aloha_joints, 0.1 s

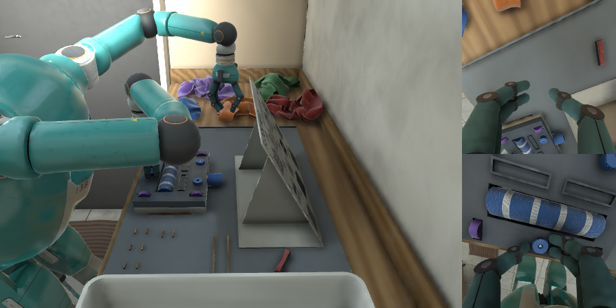R joints 112 19 -74 115 88 -92 -168, 284 92 62, 0 0 -100, 28 -96 1, 31, tips 0 -24 145, 12 24 146, -12 24 147. L joints 108 91 -78 102 -77 87 8, 497 359 134, 0 -1 -100, 89 -45 1, 30, tips 0 24 145, 12 -23 146, -12 -22 146. Torso joints 401. Base. Camera 490 -807 606, 2 87 -49, 100 -2 0
[1.882, 1.583, -1.368, 1.772, -1.346, 1.519, 0.148, 0.23, 0.000, 0.024, 0.145, 0.012, -0.023, 0.146, -0.012, -0.022, 0.146, 1.949, 0.339, -1.285, 2.001, 1.527, -1.608, -2.927, 0.24, 0.000, -0.024, 0.145, 0.012, 0.024, 0.146, -0.012, 0.024, 0.147, 0.401, 0.000, 0.000, 0.000]

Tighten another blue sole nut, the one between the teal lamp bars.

[1.882, 1.583, -1.368, 1.772, -1.345, 1.519, 0.148, 0.24, 0.000, 0.023, 0.145, 0.012, -0.023, 0.146, -0.012, -0.022, 0.146, 1.948, 0.339, -1.284, 2.003, 1.527, -1.608, -2.918, 0.18, 0.000, -0.020, 0.145, 0.012, 0.019, 0.146, -0.012, 0.019, 0.147, 0.401, 0.000, 0.000, 0.000]
